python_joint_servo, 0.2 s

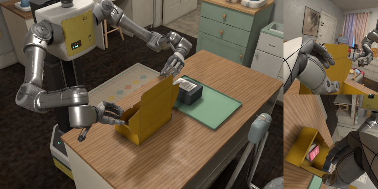R joints 53 52 -14 70 116 -104 -141, 703 -316 1040, 49 66 -57, -85 51 -14, 32, tips 15 27 134, 25 74 135, 6 75 135, -12 76 132. L joints 44 34 -20 99 97 -49 10, 683 30 1077, -18 -85 -50, -74 45 -49, 39, tips 14 -24 134, 24 -78 135, 7 -80 135, -11 -80 131. Torso joints 702. Base. Camera 1295 -910 1822, -49 61 -62, 79 62 -1
right.servo_j([0.922, 0.905, -0.242, 1.222, 2.031, -1.809, -2.453])
right.gripper.move(0.032)
right.move_thumb(0.015, 0.027, 0.134)
right.move_index(0.025, 0.074, 0.135)
right.move_middle(0.006, 0.075, 0.135)
right.move_ring(-0.012, 0.076, 0.132)
left.servo_j([0.768, 0.596, -0.351, 1.725, 1.699, -0.848, 0.173])
left.gripper.move(0.039)
left.move_thumb(0.014, -0.024, 0.134)
left.move_index(0.024, -0.078, 0.135)
left.move_middle(0.007, -0.080, 0.135)
left.move_ring(-0.011, -0.080, 0.131)
torso.move(0.702)
base.move(0.000, 0.000, 0.000)

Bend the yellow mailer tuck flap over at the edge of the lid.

right.servo_j([0.923, 0.904, -0.242, 1.219, 2.030, -1.810, -2.455])
right.move_thumb(0.014, 0.027, 0.134)
right.move_index(0.025, 0.075, 0.135)
left.servo_j([0.810, 0.447, -0.205, 1.426, 1.951, -0.937, -0.103])
left.gripper.move(0.030)
left.move_thumb(0.014, -0.033, 0.133)
left.move_index(0.024, -0.073, 0.135)
left.move_middle(0.007, -0.076, 0.135)
